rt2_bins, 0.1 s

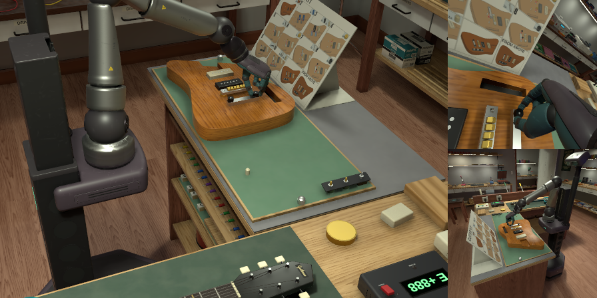R 536 59 941, 0 1 -100, 92 -39 -1, 5, tips 15 33 124, 16 60 126, 6 45 62, -11 43 56, -22 42 51. Base. Camera -184 -1321 1831, 33 74 -58, 92 -39 2

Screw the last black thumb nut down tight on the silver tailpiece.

0 128 128 128 128 128 88 255 128 128 128 128 128 128 128 128 128 128 128 128 128 128 128 128 128 128
